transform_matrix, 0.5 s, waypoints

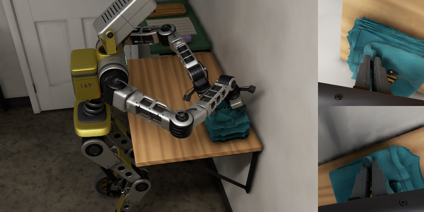R 601 -199 134, 49 20 -85, -7 -96 -27, 5. L 466 -204 133, 36 -16 -92, -6 98 -20, 5. Base. Camera 24 -1400 1186, 13 76 -63, 99 -17 0
right matrix: 0.866 -0.068 0.495 0.601 -0.191 -0.960 0.202 -0.199 0.461 -0.270 -0.845 0.134; gripper: 0.005
left matrix: -0.930 -0.061 0.363 0.466 -0.128 0.978 -0.164 -0.204 -0.345 -0.199 -0.917 0.133; gripper: 0.005
base: 0.000 0.000 0.000

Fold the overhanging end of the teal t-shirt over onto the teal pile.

right matrix: 0.870 -0.033 0.492 0.597 -0.126 -0.979 0.158 -0.152 0.477 -0.200 -0.856 0.180
left matrix: -0.928 -0.058 0.368 0.462 -0.121 0.981 -0.149 -0.158 -0.353 -0.183 -0.918 0.179
